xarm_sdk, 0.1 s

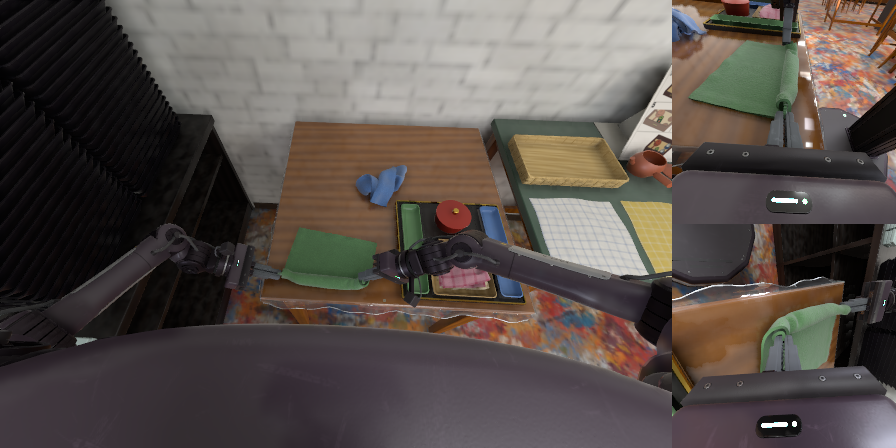R 362 -61 733, 0 70 -72, 1 72 70, 2. L 360 184 723, -1 -88 -47, -100 1 0, 2. Base. Head 3 60. Camera 121 4 1433, 50 3 -87, 5 -100 0
right.set_servo_cartesian([362.1, -60.7, 733.1, 135.8, -0.4, 179.8])
right.set_gripper_position(17)
left.set_servo_cartesian([359.6, 183.7, 722.7, -179.7, -62.2, -90.7])
left.set_gripper_position(18)
base.move(0.0, 0.0, 0.0)
head.move(2.9, 59.9)

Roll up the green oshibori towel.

right.set_servo_cartesian([361.7, -60.5, 732.5, 135.8, -0.4, 179.9])
right.set_gripper_position(94)
left.set_servo_cartesian([359.2, 183.6, 722.5, -180.0, -62.1, -90.5])
left.set_gripper_position(29)
base.move(0.0, -0.1, 0.0)
